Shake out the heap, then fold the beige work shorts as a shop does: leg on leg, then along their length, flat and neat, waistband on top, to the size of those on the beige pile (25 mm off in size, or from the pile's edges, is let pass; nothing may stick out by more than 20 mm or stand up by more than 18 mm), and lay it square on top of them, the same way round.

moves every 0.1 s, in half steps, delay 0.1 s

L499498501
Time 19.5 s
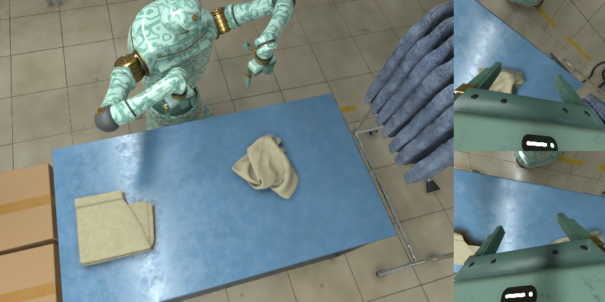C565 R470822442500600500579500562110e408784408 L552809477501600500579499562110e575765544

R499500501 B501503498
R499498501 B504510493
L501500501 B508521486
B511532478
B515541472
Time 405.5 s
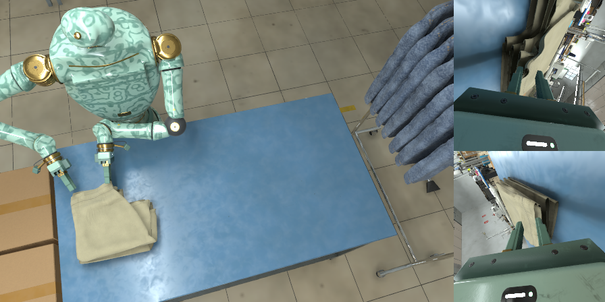C565 R363854364552547429483587546026e273791418 L396855373506549413512413452027e464828428

hold
hold
hold
hold
hold
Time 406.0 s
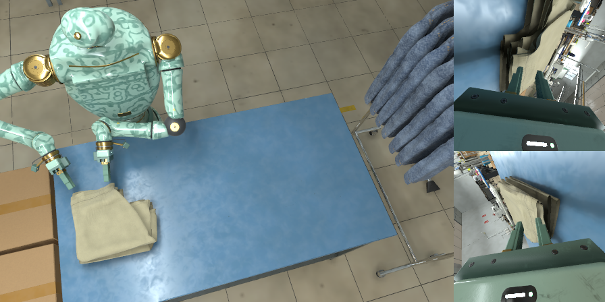C565 R362853364552547429483587546026e272791419 L396853374507549413512413452027e464829429

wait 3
R500498500 L500498500
R500494498500500502500 L502492500502502498500
R502488498498498504500 L506488500502504496500
R502482496497494508500 L508484497504506494500
R502480494499494510503 L510480497503506492503
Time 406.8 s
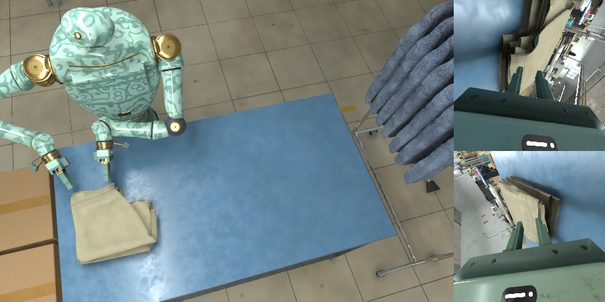C565 R362852364552548429482587545026e272790419 L396852374506550413510413451027e465828428

R501478492499492512500 L512476495505508490500
R503474492497490512503 L514474493505510488500
R505472490497490514500 L513470491505510488500
R503470488497490516500 L515468491507512487500
R503468484495490518500 L517468489507512485500e521464482
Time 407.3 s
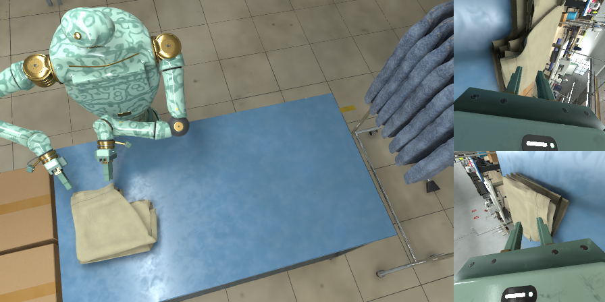C565 R363846362552552432469585542030e271787420 L399846372505553415497415447030e468823425

R505468484495488518504 L519468487507514483504
R507470481495486518500 L519468485509514481500
R506470477495486520500 L519468483509516481503
R506470475496486522500 L521470480509516481500
R508472475496486522505e510478477 L523470478509516481500
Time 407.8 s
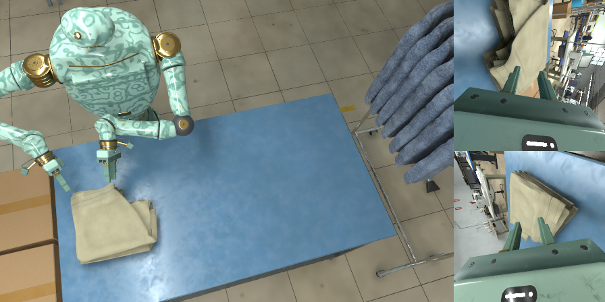C565 R364837357550558436450580534034e272784418 L404837368503559419477422442037e474813421

R510474473496484524500 L524470476511518479500
R512474469496484526503 L524472474510518477505
R518476467494482527500 L526474468510520475500
R522476464494482527503 L528476466512520475503
R523476462494482528500 L528476464512520477500
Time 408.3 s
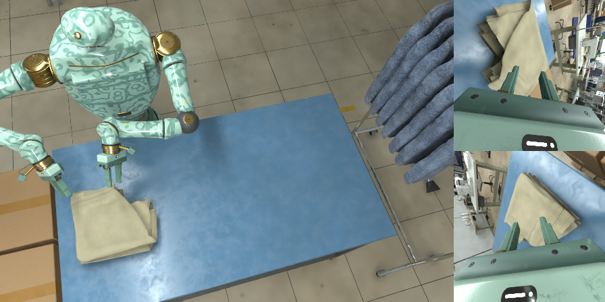C565 R368830349545566440429567521042e277779410 L410830361503565424453434442042e479802418

R525476460494482528500 L527476462510520477500
R525478458494482528500 L527478458510520477500
R525482458494482527505 L525482458510520475505
R523484458494482527500e549466462 L523484458510520475500
R523486460496484526500 L521484458510520477500
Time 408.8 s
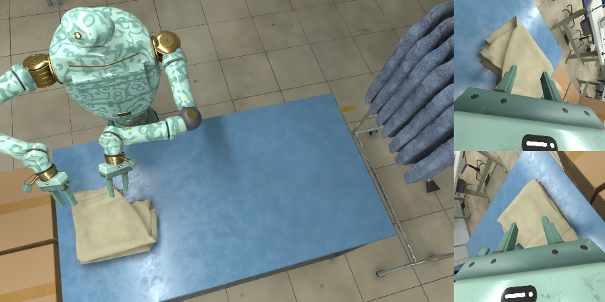C565 R374825338537573443412548505050e288771398 L418825350505572431430453446050e481792417

R519486463496486524500 L519486461511518479500
R519488463495486520500 L519488463509516481503
R517488463495486518500 L517490463507516483500
R517490463495488518503 L517490461507516483500
R518490465495488518500 L515492463507514483500
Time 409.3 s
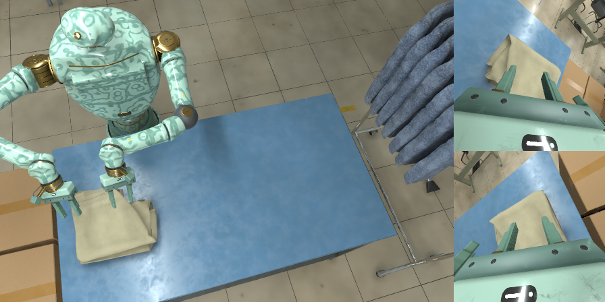C565 R380822328529578445405528490050e300765391 L423821339509577437415473455053e478787415

R516492467495488518500 L516492465507512483500
R514492467495488516500 L514492467505512484500
R512494469495490516500 L512492469505512486503
R512494473497492514500 L512494471505510488500
R512494475497492512503 L510496473505510490500
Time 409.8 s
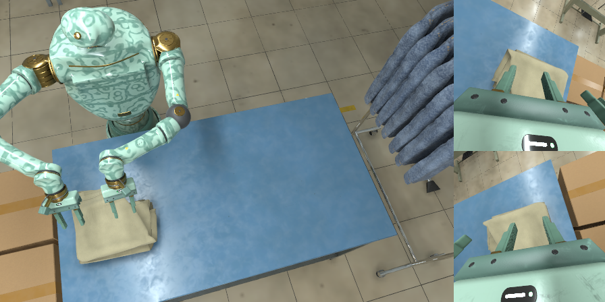C565 R384820318522580444403512479053e311763386 L427820329513580441407489464056e471784413

R510496477497492510500 L508496475503508490500
R509496481497494510500 L507498479503508492500
R507496485499496508500 L505498484502506494500
R505498488498496506500 L505498488502504494500
hold
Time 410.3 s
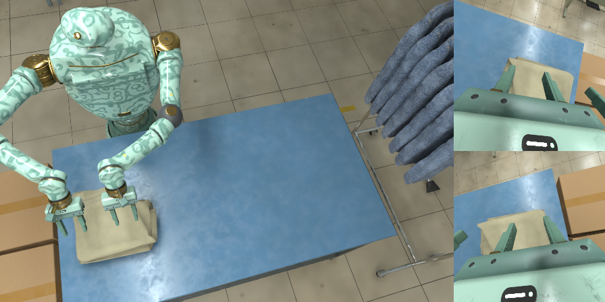C565 R387819313517581444404502473056e318762383 L429819323515581443404498471056e464782412

R500498498
hold
hold
R500500502 L502500500
R500510500e498518496 L502510500e502516498
R500524500e493548490 L500526500e506540494
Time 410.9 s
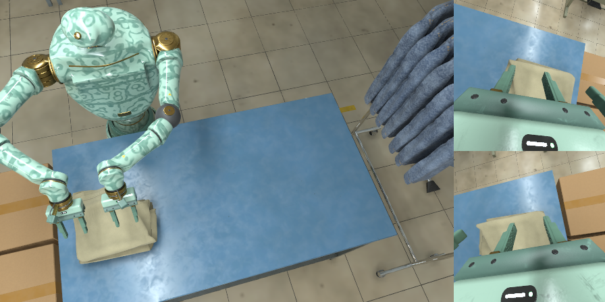C565 R387819312517581444404500472056e319763383 L430819322517581443404500472056e462782412

R500542500502500502500e489574485 L500542498e507564489
R500552498e489586485 L502552498502500500500e509574487
R500558498e489588485 L502558500e511576487
R500554502e489580485 L500554500e511572487
R502546502e491570487 L500546500e511566487
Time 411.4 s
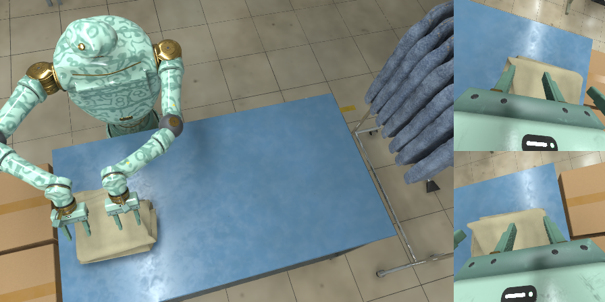C565 R387831311516582445404500472056e316781379 L430831322516581444404500472056e464798409

R502542502e491566487 L500542502e513562487
R500542502e491566487 L500542502e513562487
R500540502e491568487 L500540502e511562487
R500536502e491566489 L500536502e511560487
R500526502498500500500e493562488 L500526502498500500500e509554485
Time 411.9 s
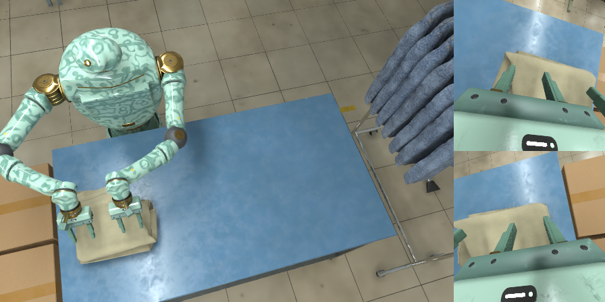C565 R387843311516582444404500472056e314799376 L430843322516581444404500472056e467815405

R500510502e495544492 L500510502e505534490
Re500522496
hold
R500500504
hold
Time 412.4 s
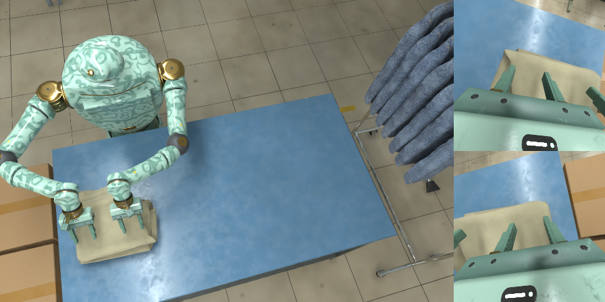C565 R387846312516581444404500472056e313809374 L430846322516581443404500472056e469822403

R500500500
R505510490 L500510494
R514526473 L499528482
R516542471 L499542480500498498500
R509546483 L499548490
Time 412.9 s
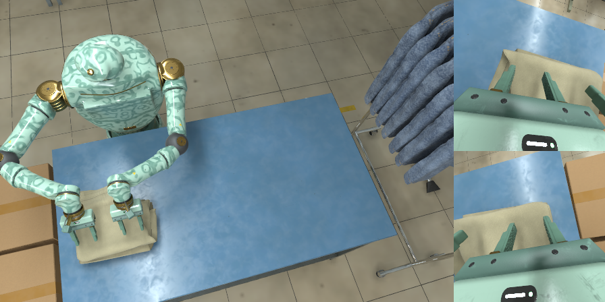C565 R389849309516581444404500472056e315810373 L430849320516581444404500472056e467823403

R502540498498500498500 L498540500500500500500
R500532504 L500532504
R500522502 L502524502
R500516502 L500518500
R500508502 L500510502
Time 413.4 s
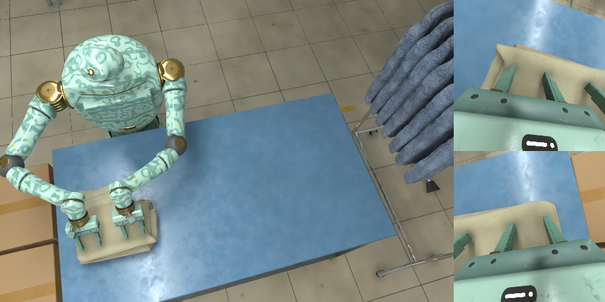C565 R390859307517581444404500472056e317815373 L430859319517581444404500472056e466827404

L500504502
hold
hold
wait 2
R498506502 L500506500
R498510500 L500510500
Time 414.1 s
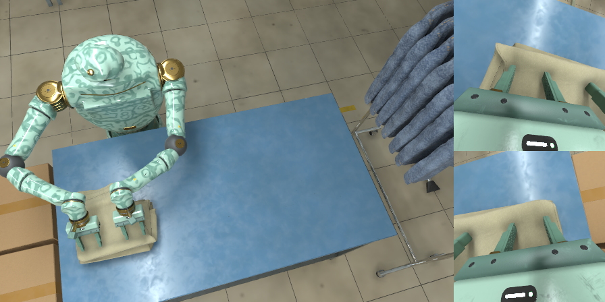C565 R390860307517581443404501472056e317816373 L430860319517581444404500472056e466828404

R500510500 L500508498
R500510498 L502508496500502500500
R502510496502502502500 L501508492
R502508494 L503508490502502500500
R501508492502504502500 L505508486502504500500
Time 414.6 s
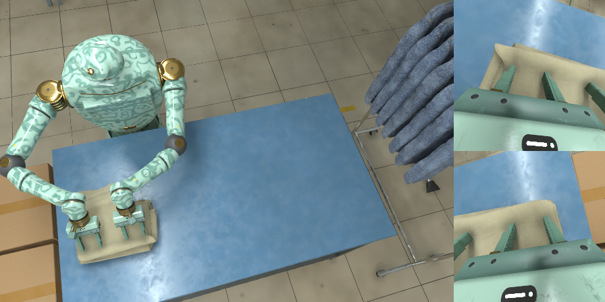C565 R390860307517580443404501473056e317816373 L430861318516581443404500473056e466828404

R501508490 L505508484
R501508488500504502500 L505508484500502500500
R501508490 L505508486500502500500
hold
R500508494
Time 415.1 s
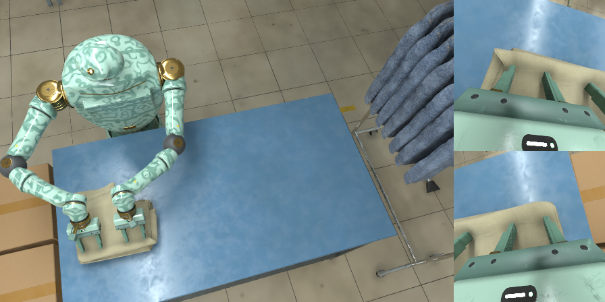C565 R390860305515581443403501475056e319816372 L430861315515581443403500475056e465827404

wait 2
R499508492500502500500 L503508492500502500500
R499506492 L505506490
R501506490500504502500 L505506486500502500500
R501506490 L505506484500502500500
R501506490500504502500 L507506483500504500500
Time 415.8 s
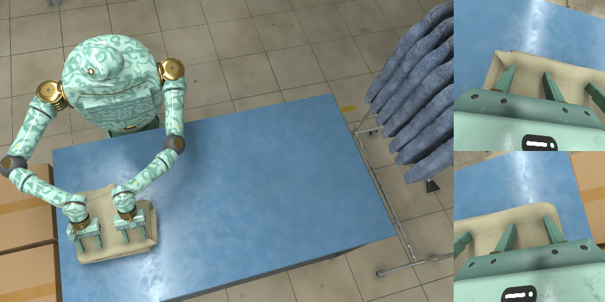C565 R391860305515581443403501476056e319816372 L431861314514581443403500477056e465826404

R501506490 L507506483500504500500
R501506490500504502500 L507508483
R499506490 L505508484500502500500
R499506492500504500500 L505506486500504500500
R499506492 L505508488
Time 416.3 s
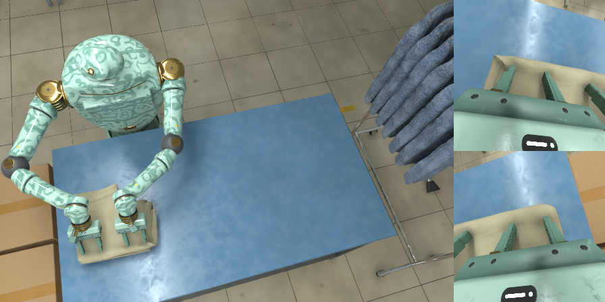C565 R391860303513581443402500478056e321816372 L431861311512581442402500479056e463824403

hold
L504506494
R500506496
hold
hold
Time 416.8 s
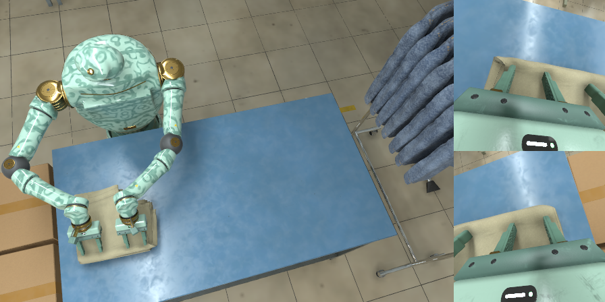C565 R391860302513581442402501479056e321816371 L432861310511581442402500481056e462824403

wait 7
R500506494500502502500 L504508496500498500500
R501506492500504502500 L504506494500494500500
R501506490500506502500 L503506492502492500500
R501506490500508500500 L505508492502490500500
R501506490500508500500 L505506492500490500500
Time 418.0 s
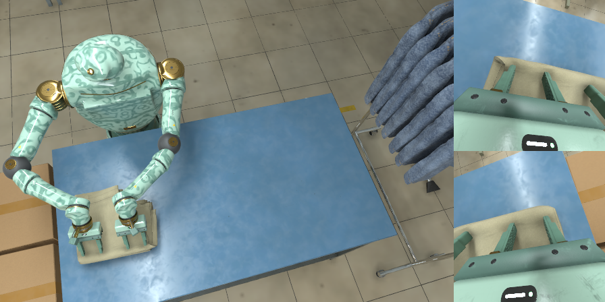C565 R391860302511581442402500482056e323816371 L432861309513581443403500477056e460823403

R501506490 L504506494500492498500
R499506492500504502500 L504508494
R500504496 L502506496
R500498498500500502500 L502498498500502500500
R498490500500496500500 L502490500500504500500
